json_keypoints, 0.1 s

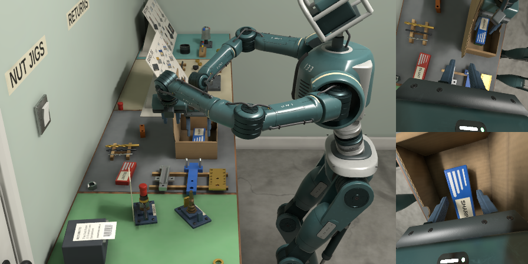R 511 -55 50, -1 16 -99, 100 9 0, 66. L 575 150 206, 5 -50 -86, -100 -9 0, 32. Base. Camera 265 1689 985, 13 -88 -47, -99 -13 -2
{"right": {"points": [512.7, -74.1, 167.9, 468.3, -58.6, 49.4, 554.3, -50.5, 49.7]}, "left": {"points": [569.0, 210.2, 310.1, 549.0, 147.6, 206.3, 601.2, 152.5, 206.5]}, "base": [0.0, 0.0, 0.000]}

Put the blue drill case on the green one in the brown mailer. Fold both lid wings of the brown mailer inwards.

{"right": {"points": [512.5, -82.4, 207.0, 485.0, -65.2, 88.5, 537.1, -60.3, 88.7]}, "left": {"points": [568.7, 210.2, 310.2, 548.8, 147.6, 206.4, 600.9, 152.5, 206.6]}, "base": [-0.1, 0.0, 0.000]}
